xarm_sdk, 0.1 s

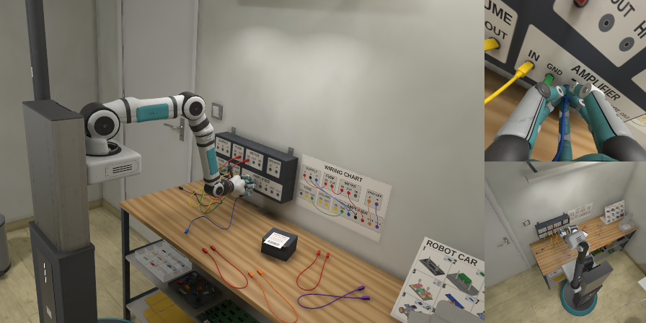R 792 -77 922, 98 1 -17, -5 -95 -31, 6, tips 0 -10 145, 11 -3 145, 6 10 146, -8 8 145, -11 -4 146. Base. Camera -533 -1284 1688, 68 65 -34, 71 -69 9
arm.set_servo_cartesian([791.9, -77.4, 922.4, -119.7, -69.4, -61.5])
arm.set_gripper_position(32)
arm.move_thumb(0.0, -10.4, 145.1)
arm.move_index(10.6, -2.7, 145.1)
arm.move_middle(5.6, 9.9, 146.4)
arm.move_ring(-8.1, 7.8, 145.1)
arm.move_little(-11.4, -4.3, 145.7)
base.move(0.0, 0.0, 0.0)

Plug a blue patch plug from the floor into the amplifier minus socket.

arm.set_servo_cartesian([790.9, -78.0, 921.7, -119.8, -69.3, -61.4])
arm.set_gripper_position(170)
arm.move_thumb(0.0, 16.8, 123.7)
arm.move_index(-26.1, 8.9, 109.9)
arm.move_middle(-17.5, -23.4, 108.7)
arm.move_ring(15.7, -20.5, 111.8)
arm.move_little(24.8, 8.9, 111.8)
